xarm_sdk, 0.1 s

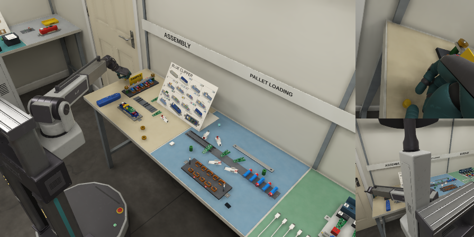R 828 302 839, 11 13 -98, 76 -66 0, 5, tips 17 31 104, 18 66 105, 7 36 87, -9 31 78, -18 32 70. Base. Camera -482 -1186 2065, 61 46 -65, 59 -81 -1
arm.set_servo_cartesian([828.3, 301.6, 838.6, -179.7, -10.0, 49.0])
arm.set_gripper_position(46)
arm.move_thumb(17.0, 30.9, 103.9)
arm.move_index(17.8, 65.6, 104.7)
arm.move_middle(6.6, 36.4, 86.5)
arm.move_ring(-8.6, 31.3, 78.5)
arm.move_little(-18.0, 31.9, 70.2)
base.move(0.0, 0.0, 0.0)

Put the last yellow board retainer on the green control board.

arm.set_servo_cartesian([833.3, 304.0, 822.2, -179.8, -10.1, 49.0])
arm.set_gripper_position(34)
arm.move_thumb(17.0, 32.9, 103.9)
arm.move_index(17.8, 64.6, 104.7)
arm.move_middle(6.6, 35.7, 86.9)
arm.move_ring(-8.6, 31.2, 77.9)
arm.move_little(-17.6, 32.2, 71.3)
base.move(-0.1, 0.0, 0.0)
